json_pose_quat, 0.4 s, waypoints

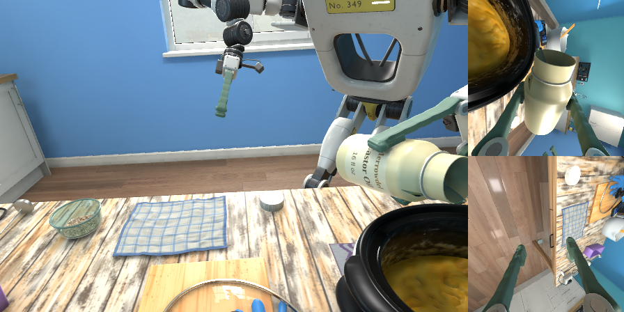R 549 -234 959, 52 14 -85, 56 69 46, 90. L 727 324 1019, 72 -53 -45, 28 -38 88, 83. Camera 1137 412 1234, -62 -64 -45, -69 72 -5
{"right": {"position": [0.549, -0.234, 0.959], "rotation": [0.222, 0.358, 0.891, 0.167], "gripper": 0.090}, "left": {"position": [0.727, 0.324, 1.019], "rotation": [0.449, 0.787, 0.327, 0.267], "gripper": 0.083}}

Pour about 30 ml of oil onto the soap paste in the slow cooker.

{"right": {"position": [0.549, -0.234, 0.960]}, "left": {"position": [0.727, 0.324, 1.020], "rotation": [0.451, 0.786, 0.328, 0.267], "gripper": 0.074}}
